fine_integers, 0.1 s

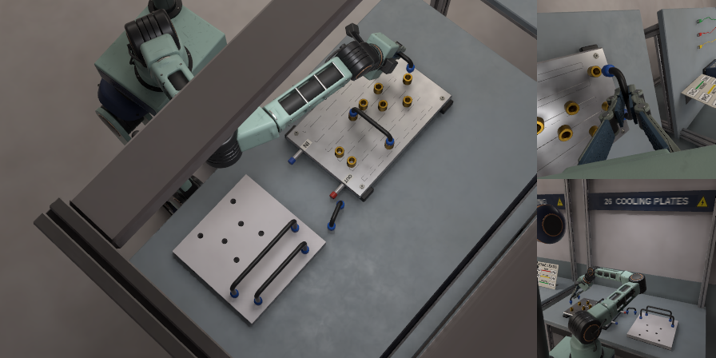R 481 380 115, 4 64 -77, 5 77 64, 9. Base. Camera 931 -532 1982, -25 23 -94, 78 62 -6
48120,37957,11489,984,29394,10622,912,0,0,0

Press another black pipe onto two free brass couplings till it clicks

48127,37972,11504,1008,29402,10607,16,24,4,0
